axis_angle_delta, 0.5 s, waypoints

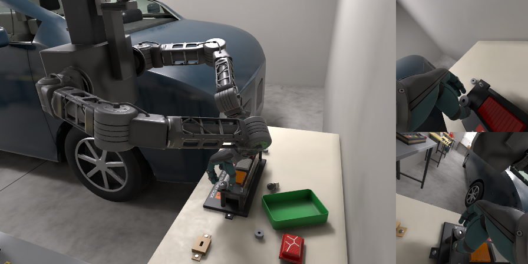R 540 -170 965, 1 0 -100, -94 35 -1, 44, tips 15 17 125, 24 76 125, 6 76 126, -10 40 66. L 539 134 964, 0 1 -100, -28 -96 -1, 34, tips 16 -22 124, 23 -71 126, 7 -72 125, -10 -41 66. Base. Camera 769 -866 1517, -36 82 -45, 93 37 -6

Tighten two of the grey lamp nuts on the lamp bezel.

right position: 0.0 0.0 -0.6; rotation: -0.05 -0.42 -0.90 0.7; gripper: 4.4; thumb: 0.0 0.2 0.0; index: 0.0 0.0 0.0; middle: 0.0 -0.1 0.0; ring: 0.0 0.0 0.0
left position: 0.0 0.0 0.0; rotation: -0.70 -0.22 0.68 0.4; gripper: 3.3; thumb: 0.0 -0.1 0.0; index: 0.0 0.2 0.0; middle: 0.0 0.2 0.0; ring: 0.0 0.0 0.0
base: 0.0 0.0 0.1
